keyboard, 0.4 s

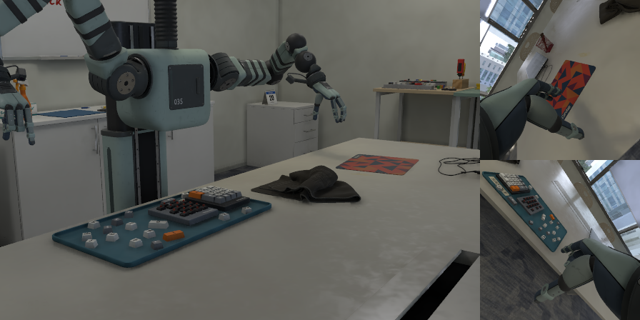R -450 166 1025, 0 100 0, 78 0 -62, 61, tips 13 -10 103, 13 89 104, 5 37 65, -9 34 61. L 276 206 1628, 0 100 -1, -73 1 68, 77, tips 12 6 104, 17 -82 106, 4 -85 105, -11 -85 102. Base. Camera 334, 0 20 98, 100 1 0

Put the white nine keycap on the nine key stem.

R> d31 f16 s26 e8 x6 thumb 0 5 1 index -1 -5 1 ring 0 0 -1
